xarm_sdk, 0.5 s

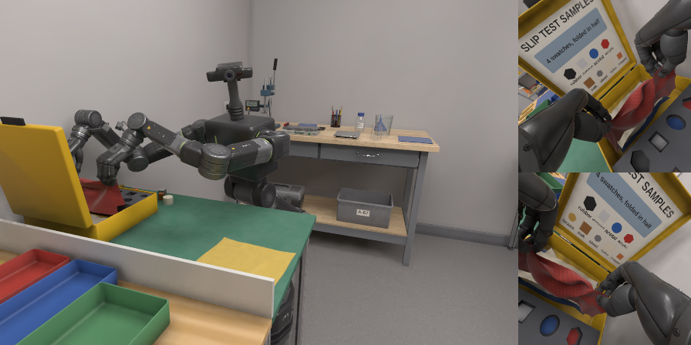R 656 -247 949, 6 2 -100, 93 36 7, 0, tips 17 37 123, 23 52 126, 3 52 125, -13 47 122, -27 49 109. L 600 -97 948, 8 -13 -99, -100 -6 -7, 0, tips 15 -40 123, 21 -54 126, 4 -52 124, -12 -47 122, -28 -49 109. Base. Camera 1091 972 1307, -74 -61 -29, -64 77 2
right.set_servo_cartesian([656.3, -247.0, 948.7, 176.1, 0.1, 111.2])
right.set_gripper_position(2)
right.move_thumb(17.1, 37.2, 123.4)
right.move_index(22.6, 52.4, 125.8)
right.move_middle(3.4, 52.4, 125.3)
right.move_ring(-12.7, 46.8, 121.8)
right.move_little(-27.2, 49.0, 109.4)
left.set_servo_cartesian([600.5, -96.5, 948.2, -175.9, -7.8, -87.0])
left.set_gripper_position(0)
left.move_thumb(15.3, -40.5, 123.2)
left.move_index(20.6, -53.7, 126.0)
left.move_middle(4.0, -52.2, 124.3)
left.move_ring(-12.3, -47.2, 121.7)
left.move_little(-28.0, -49.2, 109.1)
base.move(0.0, 0.0, 0.0)

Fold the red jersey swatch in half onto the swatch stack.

right.set_servo_cartesian([649.5, -249.8, 912.0, 175.7, -0.2, 111.2])
right.set_gripper_position(0)
right.move_thumb(17.0, 54.2, 117.0)
right.move_index(20.3, 40.0, 120.7)
right.move_middle(4.2, 45.9, 122.1)
right.move_ring(-12.6, 46.6, 121.7)
right.move_little(-27.1, 49.0, 109.4)
left.set_servo_cartesian([597.5, -97.7, 912.3, -175.8, -7.8, -87.1])
left.move_thumb(17.5, -57.6, 116.2)
left.move_index(19.7, -40.9, 120.9)
left.move_middle(4.3, -48.9, 123.0)
left.move_ring(-12.2, -47.2, 121.7)
left.move_little(-27.9, -49.2, 109.1)
base.move(-0.3, 0.1, 0.0)
